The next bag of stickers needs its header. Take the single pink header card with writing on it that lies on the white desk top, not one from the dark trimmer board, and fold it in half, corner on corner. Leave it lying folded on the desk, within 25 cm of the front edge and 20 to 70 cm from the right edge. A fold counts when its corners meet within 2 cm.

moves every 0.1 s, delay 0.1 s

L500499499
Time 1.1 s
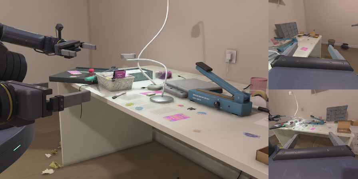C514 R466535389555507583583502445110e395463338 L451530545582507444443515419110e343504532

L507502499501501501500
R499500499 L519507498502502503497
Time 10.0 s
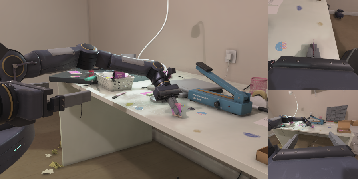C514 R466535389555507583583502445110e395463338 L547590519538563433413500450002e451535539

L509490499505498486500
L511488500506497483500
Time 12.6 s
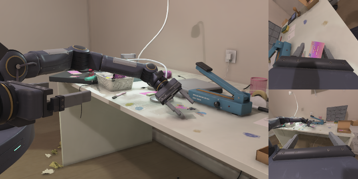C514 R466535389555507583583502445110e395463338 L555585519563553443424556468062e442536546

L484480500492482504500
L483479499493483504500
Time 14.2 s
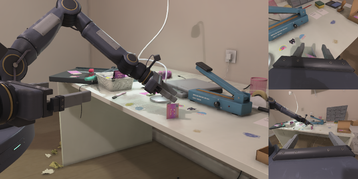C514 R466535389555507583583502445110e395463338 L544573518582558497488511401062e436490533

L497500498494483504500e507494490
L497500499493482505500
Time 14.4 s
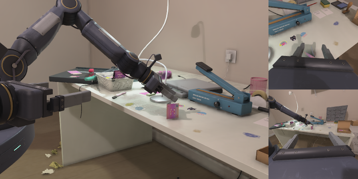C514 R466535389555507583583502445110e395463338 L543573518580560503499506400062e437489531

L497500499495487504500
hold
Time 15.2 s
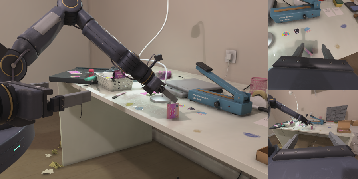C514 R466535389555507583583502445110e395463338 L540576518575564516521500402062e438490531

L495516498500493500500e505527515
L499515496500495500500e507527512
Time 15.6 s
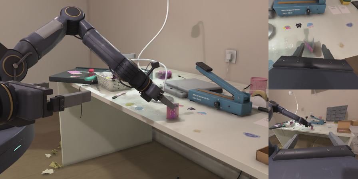C514 R466535389555507583583502445110e395463338 L538582518573564523530500405062e440500537

L504498489e506510501
L504496488e506508500
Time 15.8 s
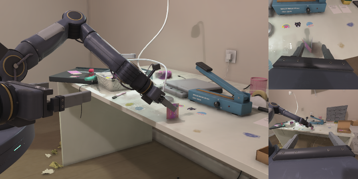C514 R466535389555507583583502445110e395463338 L539583516573564524531500405062e441503538

L503496488e505508500
L503498487e506510500
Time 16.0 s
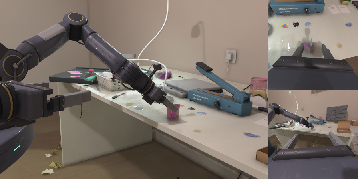C514 R466535389555507583583502445110e395463338 L540583514573564524531500405062e442505538

L503499487e507511500
L502498489e505510501
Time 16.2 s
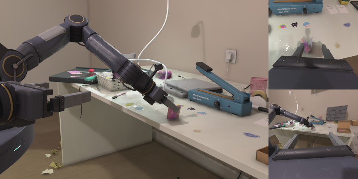C514 R466535389555507583583502445110e395463338 L541582511573564524531500405062e443507538

L494492496e495505506
L486485503e485499510
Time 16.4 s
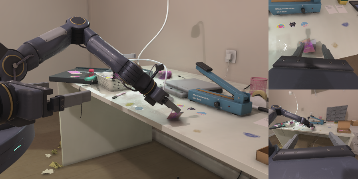C514 R466535389555507583583502445110e395463338 L542582509573564524531500405062e444509538

L487487505e487497508
Le495499503
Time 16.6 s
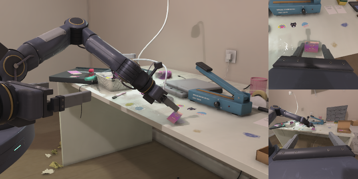C514 R466535389555507583583502445110e395463338 L539580509573564524531500405062e441509540

hold
hold
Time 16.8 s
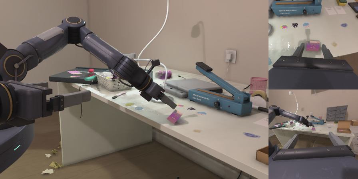C514 R466535389555507583583502445110e395463338 L538578510573564524531500405062e440508541

hold
hold
L501506500500500500488e502514504
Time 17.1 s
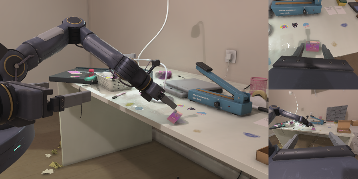C514 R466535389555507583583502445110e395463338 L538579510573564524531500405062e440509541

L503515501500499500500e504527507
L504521502e506528505
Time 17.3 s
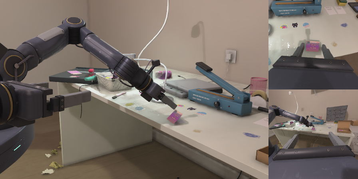C514 R466535389555507583583502445110e395463338 L538579510573564524531500405062e440510542

L505520501500499500500
L505518501500499500500
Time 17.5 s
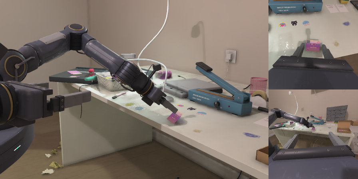C514 R466535389555507583583502445110e395463338 L539584510573564524532500405062e441516543

L504517501
L502517501
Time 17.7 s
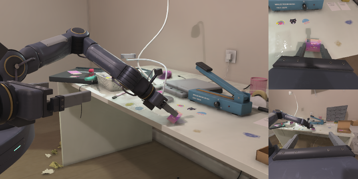C514 R466535389555507583583502445110e395463338 L540588510572565525532500405050e443520543

L500515500
L499510500
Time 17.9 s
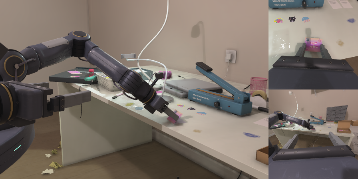C514 R466535389555507583583502445110e395463338 L541592511572564525532500405050e444523543

L499504500500500500490
L498504500500499500490
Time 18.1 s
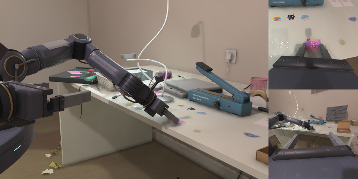C514 R466535389555507583583502445110e395463338 L541594511573564525532500405050e444525543

L499504500500499500490
hold
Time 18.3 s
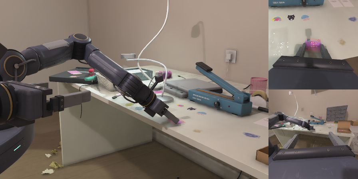C514 R466535389555507583583502445110e395463338 L541594511573564525533500406050e444525543

hold
L498505500499500501493
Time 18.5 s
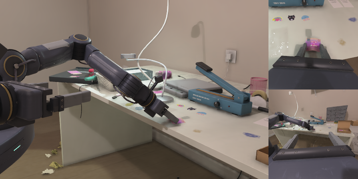C514 R466535389555507583583502445110e395463338 L541594511573563526533500406041e444526543

hold
hold
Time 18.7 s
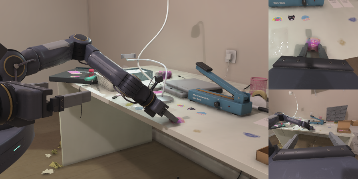C514 R466535389555507583583502445110e395463338 L541594510573563526533500406035e444526543

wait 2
L499498500499500502510
L498490500499500502530
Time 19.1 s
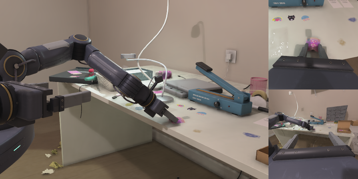C514 R466535389555507583583502445110e395463338 L541594510573563526533500406035e444526543

L497477499e496480499
L492467498500500500540e493473499
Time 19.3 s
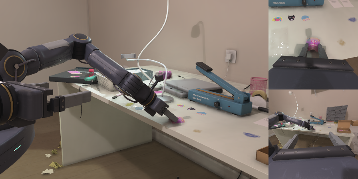C514 R466535389555507583583502445110e395463338 L541592510572564525533500406034e444524543

L484459494500500500539e487466500
L476460492e483465500
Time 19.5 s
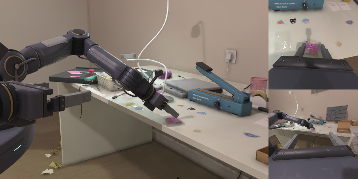C514 R466535389555507583583502445110e395463338 L540586510572564525533500406061e442519543

L474466490
L477475492
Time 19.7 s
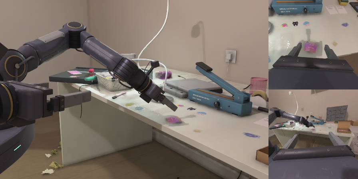C514 R466535389555507583583502445110e395463338 L535578509572564525533500406086e439511543

L486486495
hold
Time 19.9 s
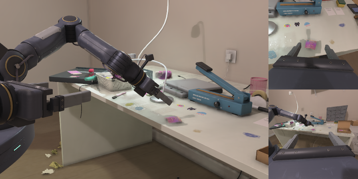C514 R466535389555507583583502445110e395463338 L530572507572564525533500406085e435506543

hold
hold
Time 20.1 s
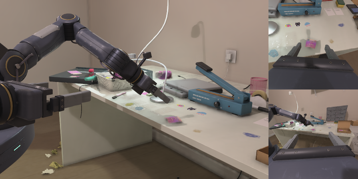C514 R466535389555507583583502445110e395463338 L529571506572564525533500406085e435505543

hold
hold
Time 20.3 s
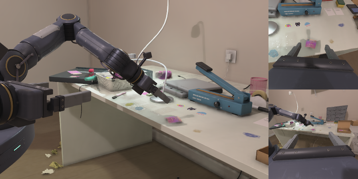C514 R466535389555507583583502445110e395463338 L529571506572565525533500406085e435505543

hold
hold
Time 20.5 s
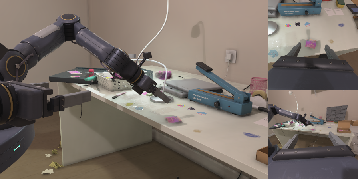C514 R466535389555507583583502445110e395463338 L529571506572565525533500406085e435505543

hold
hold
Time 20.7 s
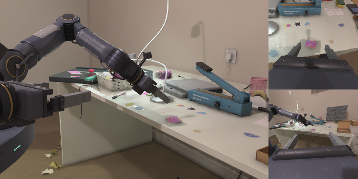C514 R466535389555507583583502445110e395463338 L529571506572565525533500406085e435505543

hold
hold
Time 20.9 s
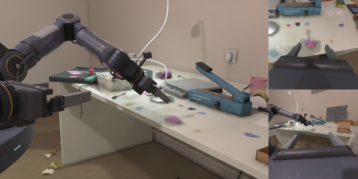C514 R466535389555507583583502445110e395463338 L529571506572565525533500406085e435505543

done
